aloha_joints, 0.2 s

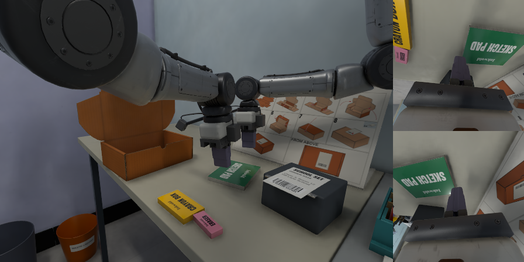R joints -17 10 -17 104 8 -91 6, 246 -181 73, -11 4 -99, 21 -98 -7, 0. L joints 14 18 -78 98 24 -79 86, 207 0 73, -9 -9 -99, 20 -98 8, 0. Torso joints 588. Base. Camera -85 368 260, 70 -67 -23, -69 -72 1
[0.242, 0.321, -1.356, 1.710, 0.415, -1.384, 1.501, 0.00, -0.298, 0.167, -0.288, 1.821, 0.147, -1.580, 0.105, 0.00, 0.588, 0.000, 0.000, 0.000]

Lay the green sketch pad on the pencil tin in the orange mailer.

[0.218, 0.295, -1.347, 1.594, 0.395, -1.293, 1.494, 0.00, -0.263, 0.158, -0.307, 1.692, 0.144, -1.489, 0.079, 0.00, 0.588, 0.000, 0.000, 0.000]
